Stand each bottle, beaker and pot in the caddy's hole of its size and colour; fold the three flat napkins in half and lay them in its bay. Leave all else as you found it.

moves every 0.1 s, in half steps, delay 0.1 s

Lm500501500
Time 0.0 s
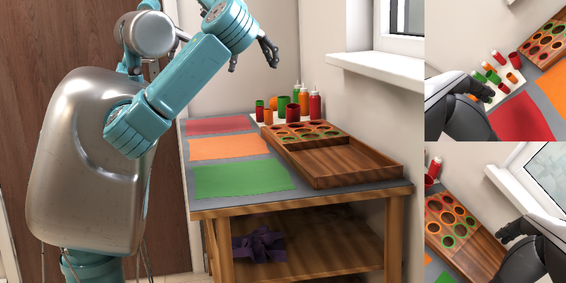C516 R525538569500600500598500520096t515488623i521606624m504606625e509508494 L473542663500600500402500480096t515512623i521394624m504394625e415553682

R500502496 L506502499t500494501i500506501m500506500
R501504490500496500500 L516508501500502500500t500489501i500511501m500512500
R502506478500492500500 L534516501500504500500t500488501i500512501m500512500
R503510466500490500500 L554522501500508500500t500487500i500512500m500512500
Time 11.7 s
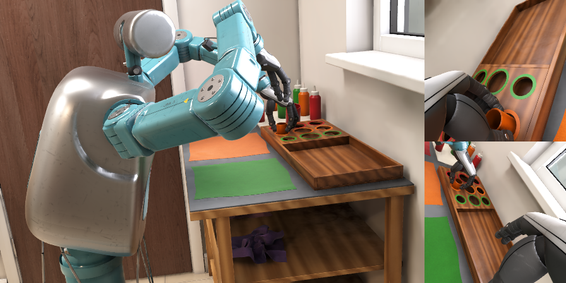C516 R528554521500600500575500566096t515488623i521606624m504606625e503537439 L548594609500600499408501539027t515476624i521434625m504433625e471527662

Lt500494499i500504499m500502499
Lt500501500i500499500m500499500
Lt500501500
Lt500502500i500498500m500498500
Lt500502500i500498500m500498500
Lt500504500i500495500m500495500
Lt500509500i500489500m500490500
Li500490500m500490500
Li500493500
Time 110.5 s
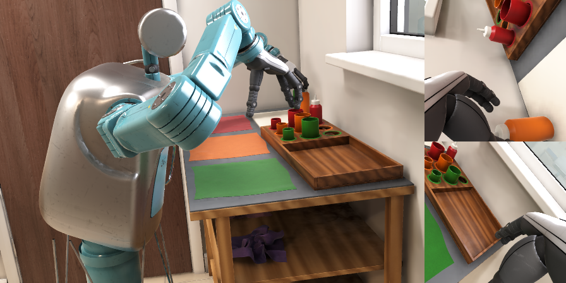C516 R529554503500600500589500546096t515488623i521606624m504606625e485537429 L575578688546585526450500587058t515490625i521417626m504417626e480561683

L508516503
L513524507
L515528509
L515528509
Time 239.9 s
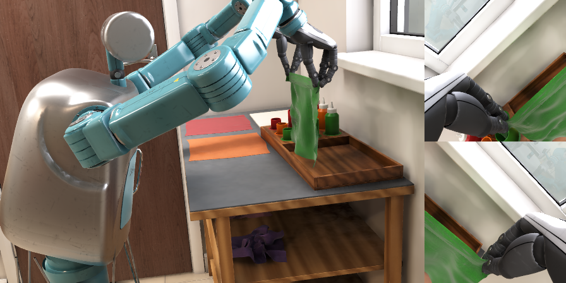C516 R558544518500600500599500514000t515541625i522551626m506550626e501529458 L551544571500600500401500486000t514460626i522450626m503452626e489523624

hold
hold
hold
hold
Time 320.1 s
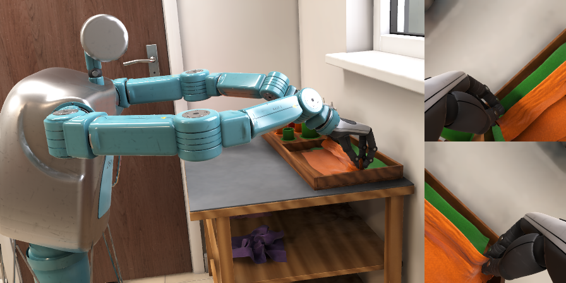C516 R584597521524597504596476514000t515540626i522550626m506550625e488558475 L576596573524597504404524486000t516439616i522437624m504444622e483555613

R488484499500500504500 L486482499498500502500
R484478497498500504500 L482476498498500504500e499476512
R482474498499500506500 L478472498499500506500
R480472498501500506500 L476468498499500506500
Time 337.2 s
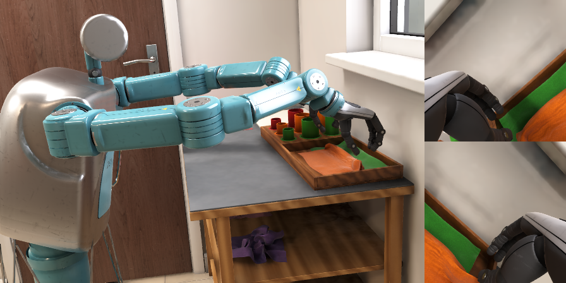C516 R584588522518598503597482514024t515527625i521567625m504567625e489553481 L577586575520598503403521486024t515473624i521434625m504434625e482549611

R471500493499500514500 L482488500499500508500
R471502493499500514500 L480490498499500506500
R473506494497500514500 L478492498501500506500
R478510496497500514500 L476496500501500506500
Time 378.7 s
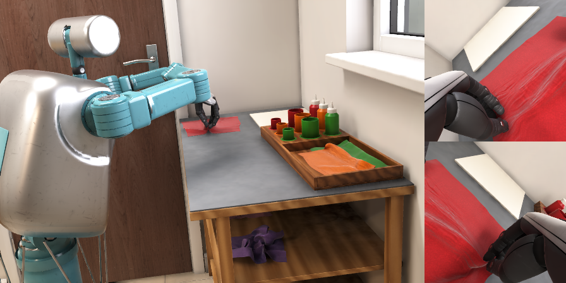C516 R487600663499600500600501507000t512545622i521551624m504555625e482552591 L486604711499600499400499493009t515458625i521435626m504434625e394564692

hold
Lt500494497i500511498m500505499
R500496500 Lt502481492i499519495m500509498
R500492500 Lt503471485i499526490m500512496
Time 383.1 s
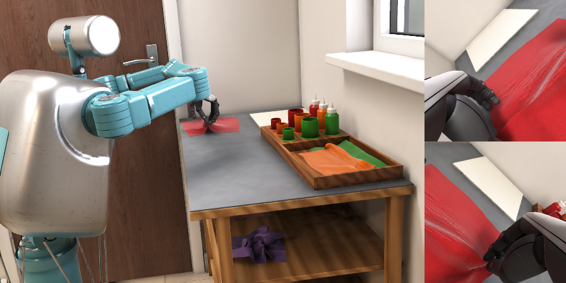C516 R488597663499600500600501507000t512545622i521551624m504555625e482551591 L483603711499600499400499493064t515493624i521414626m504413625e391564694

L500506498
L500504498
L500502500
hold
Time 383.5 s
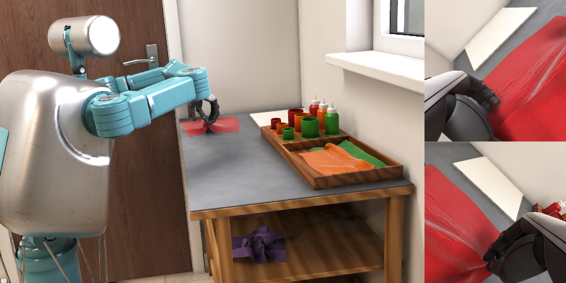C516 R488597663499600500600501507000t512545622i521551624m504555625e482551591 L483604711499600500400499493064t515493624i521414626m504413625e391565694

hold
hold
L500502500
L500504500
L500506500
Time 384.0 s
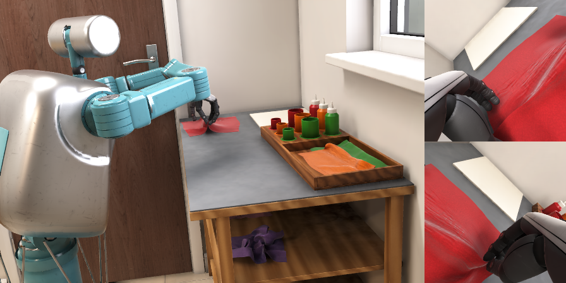C516 R488597663499600500600501507000t512545622i521551624m504555625e482551591 L483604711500600499400499493064t515493624i521414626m504413625e391565694

L500506500
L500506500
Lt500501500i500499500m501499500
L500508500t500502500i500497500m501497501
L502508500t500501500i499498500m501498501
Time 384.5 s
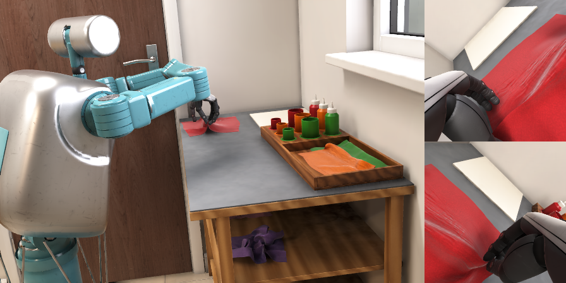C516 R487597663499600500600501507000t512545622i521551624m504555625e482551591 L483605711500600500400500493065t515494624i522414626m504413625e391565694

L504506500500500502500t500504500i499494500m500494501
L506508499t500501500i499497500m500495501
L506508499t500505500i500493499m500489500
L508506499t501501500i500496499m500491500
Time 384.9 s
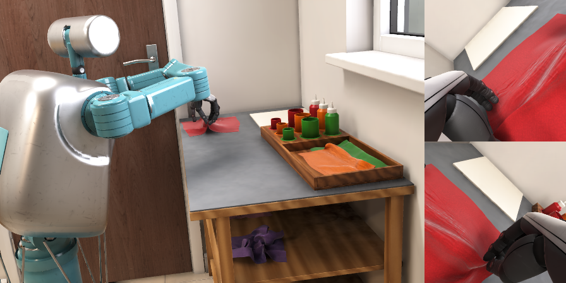C516 R487597663500600500600500507000t512545622i521551624m504555625e482551591 L484605711500600500400500493070t515496624i521410626m504413625e391565693

L508506499t501505500i500491499m500485500
L506506499t501501500i501500500m500489501
L506506499t500507500i500497500m500484500
L506506501t500502500i500502500m500489500
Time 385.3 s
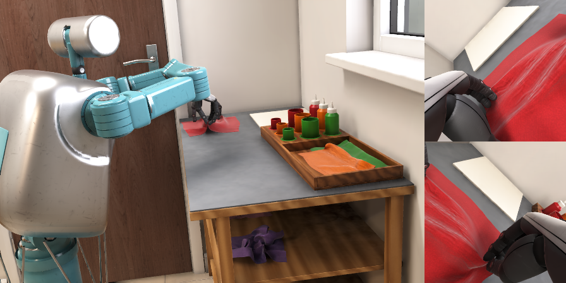C516 R487597663500600500600500507000t512545622i521551624m504555625e482551591 L485605711500600500400500493081t515501624i521404625m504405625e393565693

L506508501t500506500i500496500m500485499
L506506499m500488499
L506506499
hold
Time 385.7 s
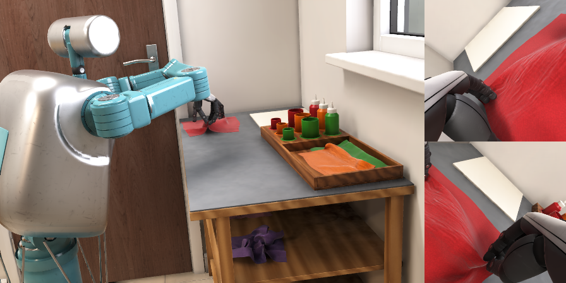C516 R488597663499600500600501507000t512545622i521551624m504555625e482551591 L487605712500600500400500493094t515506624i521400625m504393625e394565692

Lt500501500m499498500
Lt500498501i500503501
Lt500493501i500506501m500503501
Lt500488501i500509501m500506501
Lt501482502i500511501m500508501
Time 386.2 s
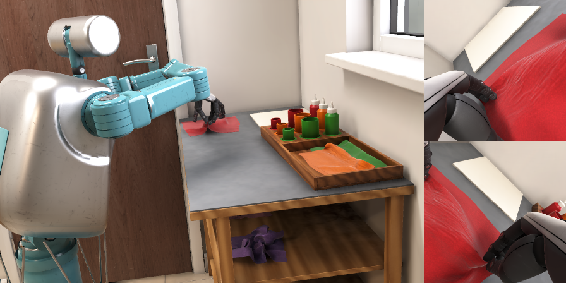C516 R488597663499600500600501507000t512545622i521551624m504555625e482551591 L487605711500600500400500493089t515503625i521405626m504394625e395565692

Lt501481502i500511501m500509501
Lt501487501i500507501m500506501
Lt501493499i500502500
Lt500499499i500499500
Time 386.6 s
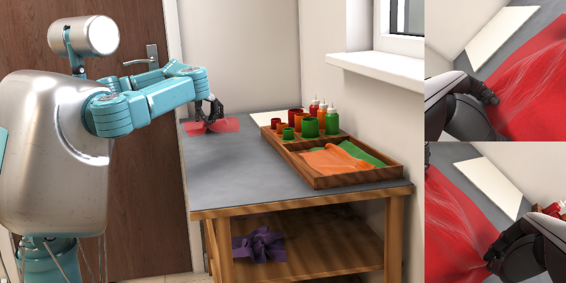C516 R487597663500600500600500507000t512545622i521551624m504555625e482551591 L487604712500600500400500493070t515492627i521414627m504401626e395564692

Lt500501499i500498499
Lt500502499m500501500
Lt500503499i500497499
Lm500501500
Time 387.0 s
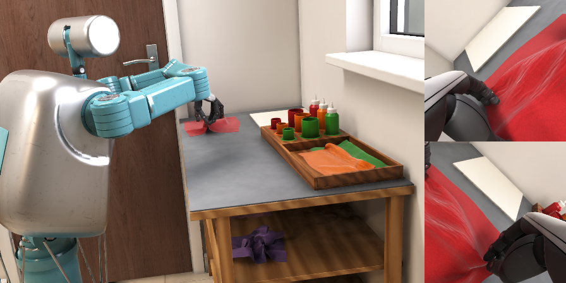C516 R488597663499600500600501507000t512545622i521551624m504555625e482551591 L487605712500600500400500493072t515494625i521412626m504401626e395565692

Lm500501500
Lm500502500
Lt500502500i500501500
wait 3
Li500499500m500501500
Lt500502499
hold
hold
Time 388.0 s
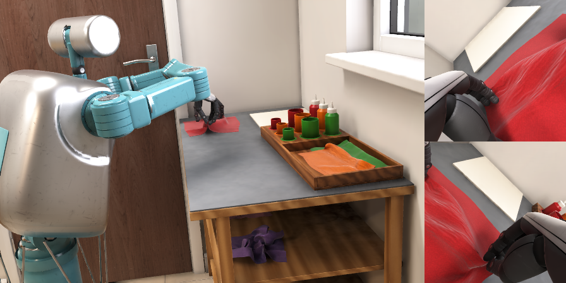C516 R488597663499600500600501507000t512545622i521551624m504555625e482551591 L487605712500600500400500493075t515496624i521411626m504401625e395565692

Li500501500m500502500
hold
hold
Lt500499501m500503501
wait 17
L498500500
L498494500500500504500t501497500i500502500m500504500
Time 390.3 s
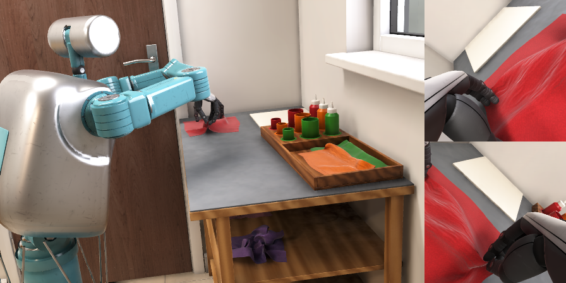C516 R488597663499600500600501507000t512545622i521551624m504555625e482551591 L487605711500600500400500493074t515496625i521412626m504402625e395565692

L498488500t501486500i500509500m500507500
L500486500t502474498i500517499m500510500
L502488500t500503499i500501500m500501500
L504494500t499506499i501500500m500504500
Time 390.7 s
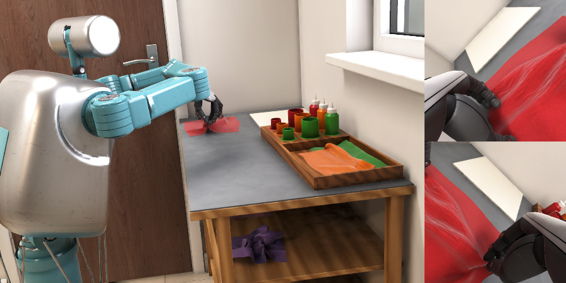C516 R488597663499600500600501507000t512545622i521551624m504555625e482551591 L487602712499600500400499493047t516479624i521424625m504411625e395563691

L506498499t499506500i500498500m500508500
L506500499t500497500i500503500m500502500
L506500499t501482498i499512498m500503499
L504500500t500499500i500501500m500503500
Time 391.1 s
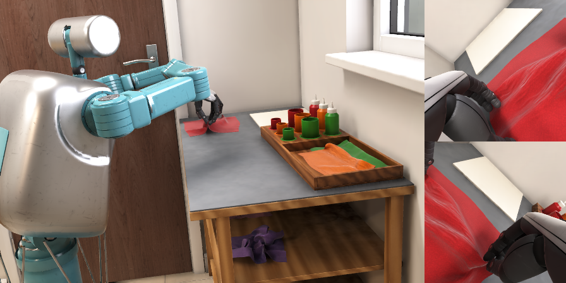C516 R488597663499600500600501507000t512545622i521551624m504555625e482551591 L488602711499600500400499493048t515483624i521424625m504414625e397563690

L504500500t500502500m500505500
L506500499i500494501m500505501
L506500499m500504500
L504500502t500501500
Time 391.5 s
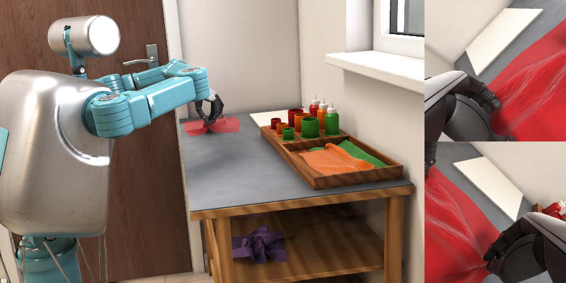C516 R488597663499600500600501507000t512545622i521551624m504555625e482551591 L489602711499600500400499493048t515484624i521422625m504420626e398562690

L504500502
L506500501
L506502499
L504504500
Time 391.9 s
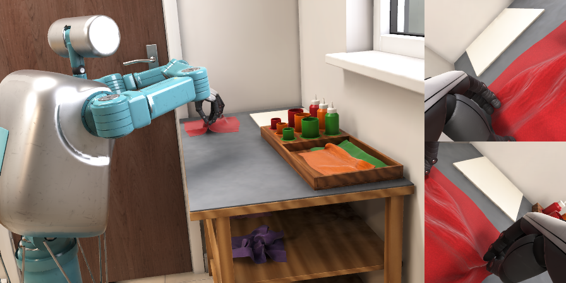C516 R488597663499600500600501507000t512545622i521551624m504555625e482551591 L490602712499600500400499493048t515484624i521422626m504421625e400562689

L502506500
L502506500
L500508500
L500508500
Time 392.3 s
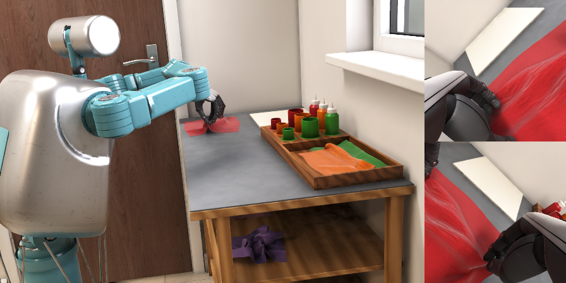C516 R488597663499600500600501507000t512545622i521551624m504555625e482551591 L490603711499600500400499493048t515484624i521422626m504421625e400563688

L500508502
L500506502
hold
hold
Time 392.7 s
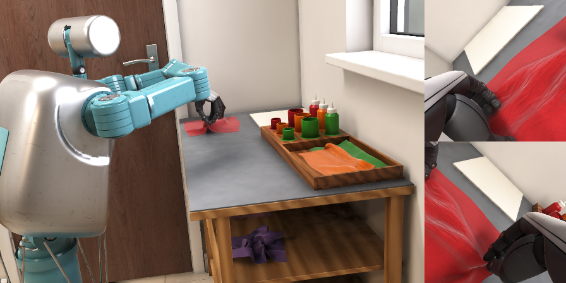C516 R488597663499600500600501507000t512545622i521551624m504555625e482551591 L490604712499600500400499493048t515484624i521422626m504421625e400563688

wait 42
L500496498500500498500
L502494498t500497500i500503500m500503500
L504494500500500498500t500494500i500504500m500502500
L506496499t501484498i500510499m500505499
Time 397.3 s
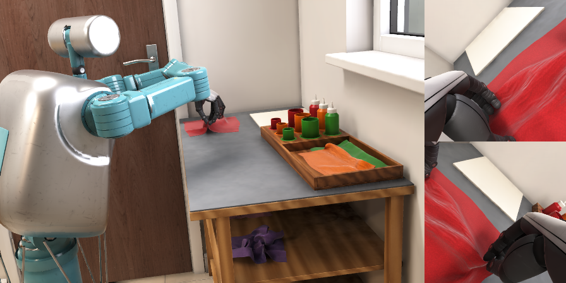C516 R488597663499600500600501507000t512545622i521551624m504555625e482551591 L491603712500600500400500493043t515482624i521424626m504423625e400563688

L506500501t500499500i500501500m500501500
L506502501t500504500
L506504499
L504504498
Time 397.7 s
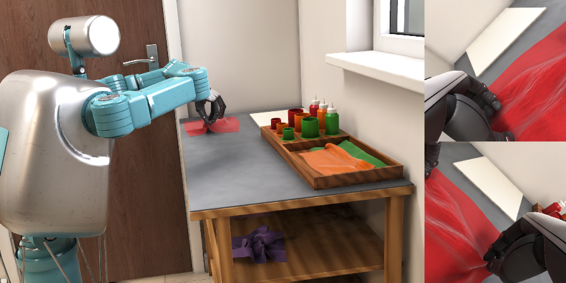C516 R488597663499600500600501507000t512545622i521551624m504555625e482551591 L492604712500600500400500493040t515480624i521426625m504425625e401563687

L500504500
hold
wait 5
L500502500
L500506500
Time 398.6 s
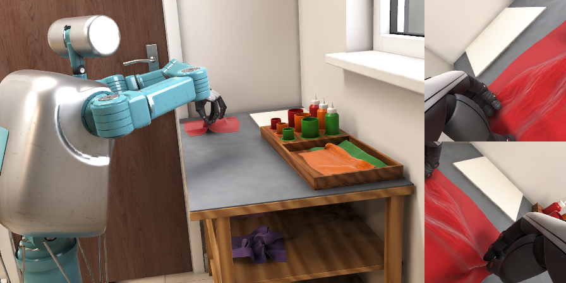C516 R488597663499600500600501507000t512545622i521551624m504555625e482551591 L492604712500600500400500493042t515482624i521425626m504425625e401563687

L500508500
L500508500
hold
Li500499500
L500508500
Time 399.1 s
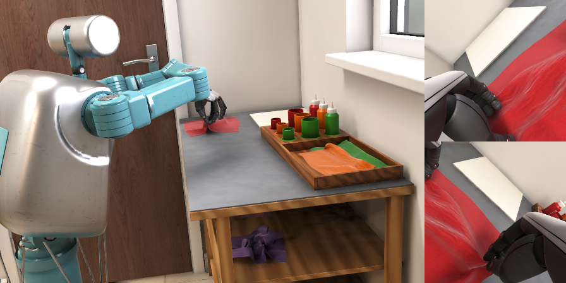C516 R487597663499600500600501507000t512545622i521551624m504555625e482551591 L492605712500600500400501493042t515482624i521425625m504425625e401564687

hold
Li501498500
hold
hold
Lt499500501
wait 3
Li499501500
hold
hold
Lm501499501
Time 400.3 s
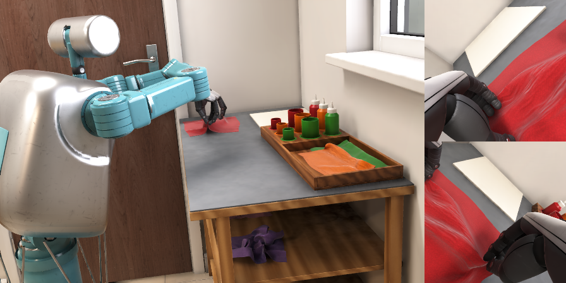C516 R487597663499600500600501507000t512545622i521551624m504555625e482551591 L492605712500600500400500493042t515482625i521425625m505425625e402563687

hold
hold
Lt500500499
hold
hold
Lm500499501
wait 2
L498508500m499500500
L496508500t500491499i500505499m500503499
L494508501t501481497i500512498m500507498
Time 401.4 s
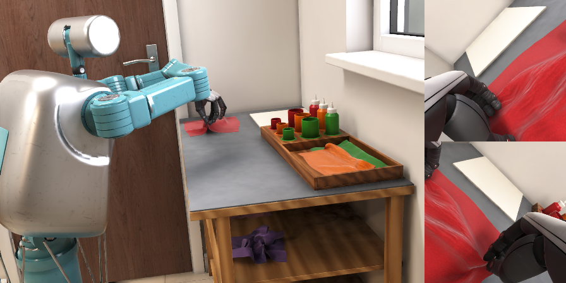C516 R488597663499600500600501507000t512545622i521551624m504555625e482551591 L492605712501600500400501493041t515481624i521426625m504425625e401564688

L492508501t502471492i500519495m500511497
L492508499500500500500t503471490i500519495m500513497
L492506499t502481493m500511498
L492504501t500496500i500505500m500506500
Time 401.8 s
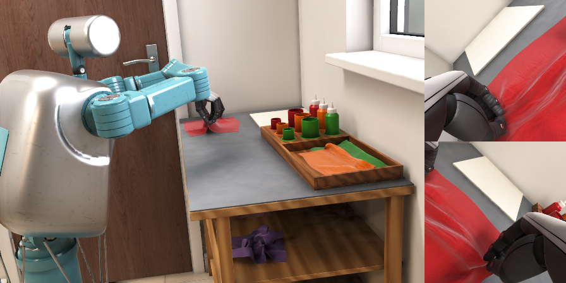C516 R488597663499600500600501507000t512545622i521551624m504555625e482551591 L491605711501600500400501493001t517455618i521442622m504438622e399565689

L494504501t499502503i499502501m500502502
L494506501t499508504i500499502m500499502
L494508501t499508503m500500501
Lt499507502m500501501
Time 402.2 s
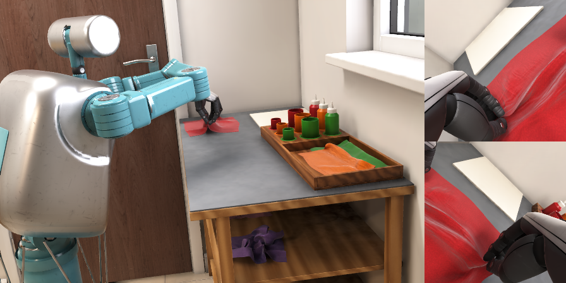C516 R488597663499600500600501507000t512545622i521551624m504555625e482551591 L490605711501600500400501493008t516462622i521441624m504438624e398565690

Lt499512503i500492502m500495502
Lt499511502i500490502m500493501
L500502500500500500500t499511502i500489502m500492501
Lt499511501i500490501m500493501
